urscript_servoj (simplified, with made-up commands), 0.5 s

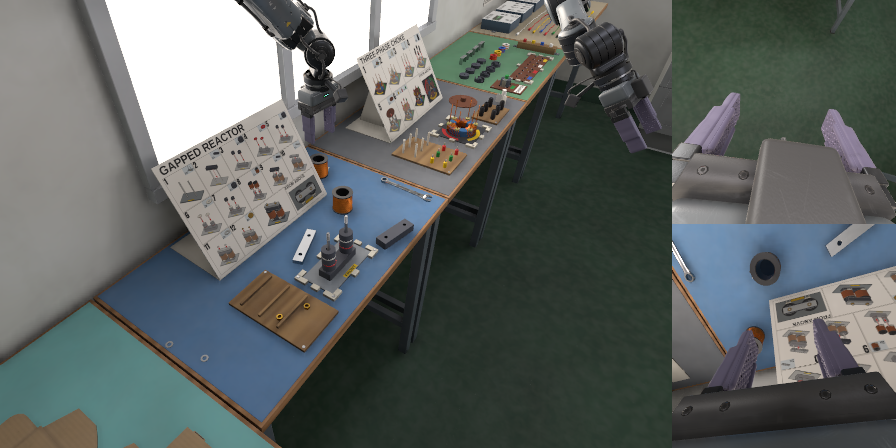R joints -38 82 -80 134 40 -44 -123, -64 -324 238, -1 0 -100, 3 -100 0, 62. L joints 34 15 -68 94 19 -75 51, 563 0 334, 70 0 -71, 0 -100 0, 94. Torso joints 703. Base. Camera 647 -1016 799, -52 54 -66, 73 68 -1
right: servoj([-0.6608, 1.4254, -1.3900, 2.3459, 0.6903, -0.7714, -2.1526])
right: rq_move(87)
left: servoj([0.5866, 0.2698, -1.1934, 1.6351, 0.3324, -1.3040, 0.8843])
left: rq_move(0)
set_torso([0.703])
set_base([0.000, 0.000, 0.0000])

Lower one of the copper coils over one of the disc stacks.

right: servoj([-0.8120, 1.0266, -1.4974, 2.1864, 1.1266, -0.7227, -2.6692])
right: rq_move(70)
left: servoj([0.5880, 0.2698, -1.1950, 1.6346, 0.3335, -1.3041, 0.8847])
